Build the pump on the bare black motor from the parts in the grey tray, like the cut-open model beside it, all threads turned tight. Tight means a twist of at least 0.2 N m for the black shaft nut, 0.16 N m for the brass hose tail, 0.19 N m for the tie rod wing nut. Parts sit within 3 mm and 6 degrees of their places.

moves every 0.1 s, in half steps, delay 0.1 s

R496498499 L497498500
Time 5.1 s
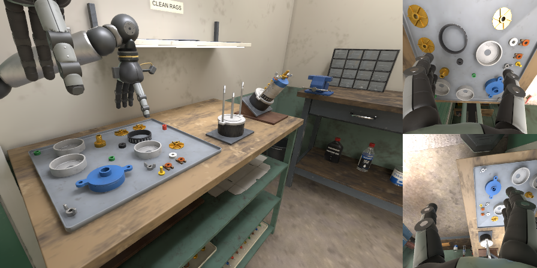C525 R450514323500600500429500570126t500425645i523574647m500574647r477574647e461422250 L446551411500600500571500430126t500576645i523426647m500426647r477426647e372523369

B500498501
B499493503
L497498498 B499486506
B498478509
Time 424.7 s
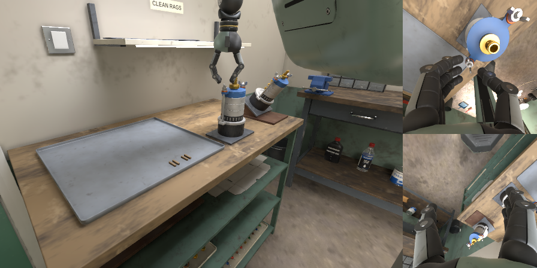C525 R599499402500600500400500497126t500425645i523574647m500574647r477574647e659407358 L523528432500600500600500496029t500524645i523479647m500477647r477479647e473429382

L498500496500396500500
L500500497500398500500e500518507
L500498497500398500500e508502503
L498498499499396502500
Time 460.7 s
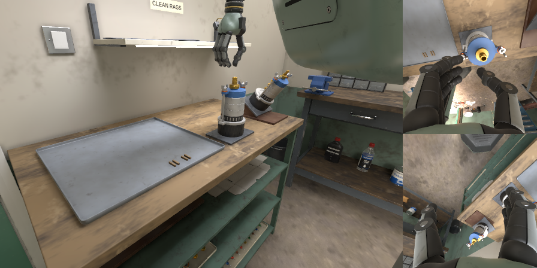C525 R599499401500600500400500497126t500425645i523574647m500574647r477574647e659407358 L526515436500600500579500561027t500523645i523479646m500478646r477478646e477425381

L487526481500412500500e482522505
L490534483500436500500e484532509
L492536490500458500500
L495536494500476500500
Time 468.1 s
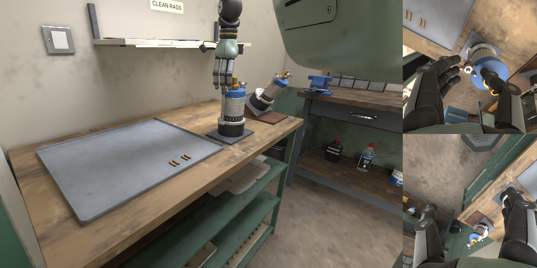C525 R599499401500600500400500497126t500425645i523574647m500574647r477574647e659407358 L523532433500600500530500595039t500529645i523474646m500473647r477474647e472436384

L508436506500474500500e520462492
L519438515500442500500e539460496
L526444526500412500500e553466501
L533448530500400500500e560472501
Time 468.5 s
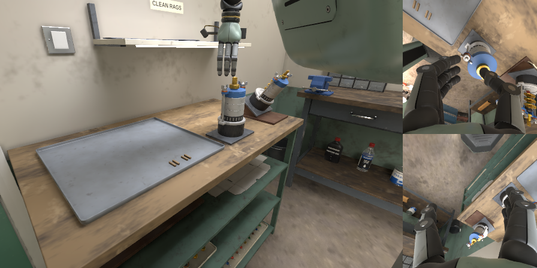C525 R599499401500600500400500497126t500425645i523574647m500574647r477574647e659407358 L525520435500600500508500600037t500528645i523474646m500474647r477474647e475428382

L531450529502402501500e562476502
L524456524502414501500e555484502
L517466517500432500500e546490500
L510480507500462500500e529496501
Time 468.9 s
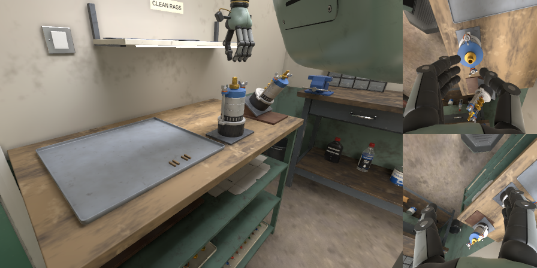C525 R599499401500600500400500497126t500425645i523574647m500574647r477574647e659406358 L531510441500600501441499581036t500528645i523474646m500474647r477474647e487422382

L502492501501488498500e512498501
Le503502502
hold
hold
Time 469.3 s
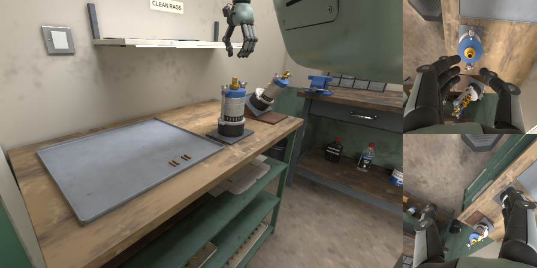C525 R599499401500600500400500497126t500425645i523574647m500574647r477574647e659407358 L533507443500600500427500569036t500528645i523474646m500474647r477474647e490421381

hold
hold
hold
hold
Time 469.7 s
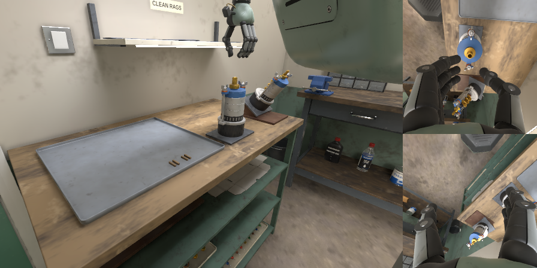C525 R599499401500600500400500497126t500425645i523574647m500574647r477574647e659407358 L533507443500600500428500569036t500528645i523474646m500474647r477474647e490421381

hold
hold
hold
hold
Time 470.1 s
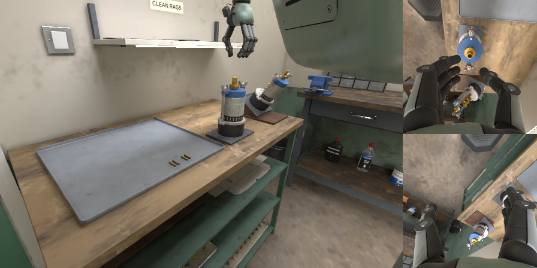C525 R599499401500600500400500497126t500425645i523574647m500574647r477574647e659407358 L533507443500600500428500569036t500528645i523474646m500474647r477474647e490421381

done
